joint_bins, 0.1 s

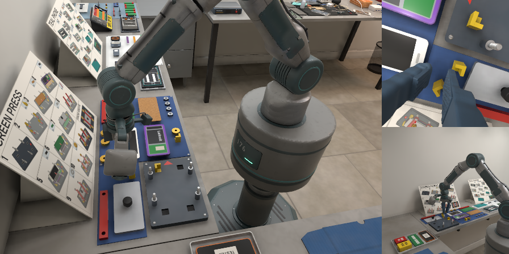R joints 3 37 97 1 45 12, 608 -24 44, 0 1 -100, 26 97 1, 22. Torso joints 106. Base. Camera 754 540 657, -41 -65 -64, -87 49 6

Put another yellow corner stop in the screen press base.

126 127 129 127 128 130 63 128 128 128 128
